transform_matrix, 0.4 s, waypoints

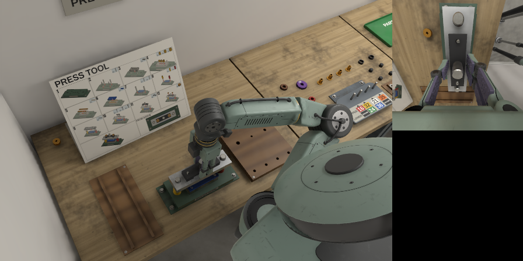R 489 -23 986, 0 1 -100, -99 15 0, 38. Base. Camera 135 382 1931, 40 -41 -82, -65 -76 6
matrix: -0.152 -0.988 -0.002 0.489 -0.988 0.152 0.005 -0.023 -0.005 0.003 -1.000 0.986; gripper: 0.038
base: 0.000 0.000 0.000

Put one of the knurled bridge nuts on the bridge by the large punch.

matrix: -0.151 -0.988 -0.002 0.497 -0.988 0.151 0.006 -0.031 -0.006 0.003 -1.000 1.081
